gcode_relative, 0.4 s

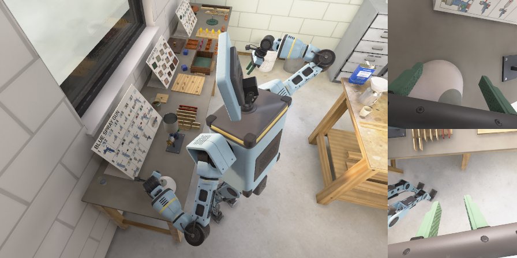R 269 -415 1222, 26 21 -94, 65 -76 1, 40. L 282 439 895, 44 -26 -86, 22 -90 38, 98. Base. Camera -245 659 2079, 41 -45 -79, -73 -68 1

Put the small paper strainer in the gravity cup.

T2 G91 G1 X0.1 Y0.0 Z-34.5 A-0.1 B0.2 C-0.1 S91.6
